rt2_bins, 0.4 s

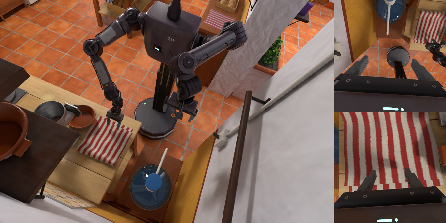R 547 -167 43, 50 -1 -87, -1 -100 0, 72. L 541 225 553, 0 0 -100, 0 -100 0, 110. Camera 923 222 1211, -49 -6 -87, -37 92 15

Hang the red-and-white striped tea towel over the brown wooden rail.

0 132 128 110 128 128 128 88 127 128 128 128 128 128 0
